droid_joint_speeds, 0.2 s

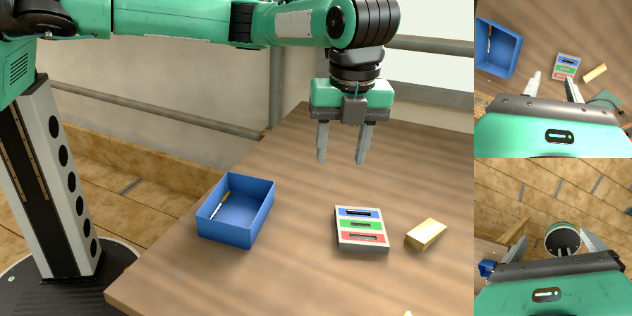R joints 104 7 -89 69 -78 97 -117, 646 40 1132, 0 0 -100, 0 -100 0, 110. L joints -51 72 65 91 79 -103 -24, 341 752 996, -1 -1 -100, 16 99 -1, 50. Torso joints 640. Camera 832 563 1313, -84 4 -54, 6 100 -2

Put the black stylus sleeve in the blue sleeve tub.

[0.00, 0.01, 0.00, 0.01, 0.00, 0.00, 0.00, 0.00, 0.01, 0.03, -0.40, -0.47, -0.07, 0.43, -0.47, 0.54, 0.001]
